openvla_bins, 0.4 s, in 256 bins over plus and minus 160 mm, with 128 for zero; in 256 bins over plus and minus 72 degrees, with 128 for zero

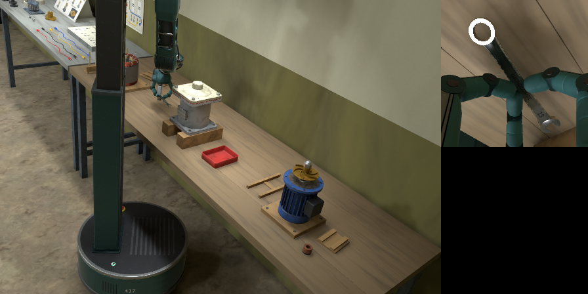R -298 -239 2155, -13 85 50, 83 37 -41, 8, tips 0 -8 136, 18 10 137, -7 4 136. Base. Camera 986, 13 -85 -51

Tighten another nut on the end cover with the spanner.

132 95 77 126 120 122 0 128 128 128 128 128 128 128 128 128 128 128 128
